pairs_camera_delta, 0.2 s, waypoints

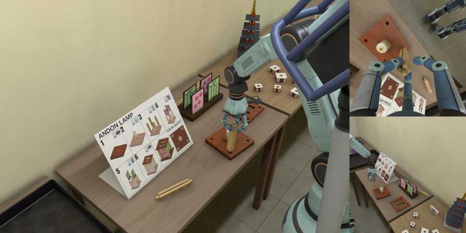R 248 43 1403, 7 80 59, -38 57 -73, 25, tips 0 -20 147, 20 11 147, -16 10 146. Base. Camera 1104, -2 -77 -63

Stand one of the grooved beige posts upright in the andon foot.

position x=+0 y=+2 z=+0 rotation rx=+0.4 ry=+0.7 rz=-0.8 grip=-15 thumb thumb_x=+0 thumb_y=+6 thumb_z=-3 index index_x=+0 index_y=+0 index_z=+0 middle middle_x=+4 middle_y=-7 middle_z=-3 | base forward=+0 left=+0 turn_left=+0.0
